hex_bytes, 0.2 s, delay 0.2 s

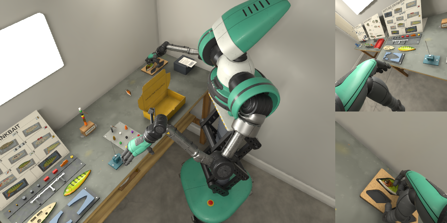R -152 1198 1588, 1 100 -1, -85 1 52, 30, tips 16 16 107, 16 78 107, 6 44 72, -10 41 63, -22 40 56. L -159 949 632, 0 100 0, 97 0 23, 96, tips 15 12 123, 21 -106 124, 4 -106 125, -13 -107 122, -28 -104 102. Base. Camera 1230, -3 73 68, 100 4 0

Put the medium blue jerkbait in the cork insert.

8B65997EF7FB7E7829AF18008008008008008008008008008008008007FD801815800800800800800800000800800800800800800800800800800800800800800800800800800
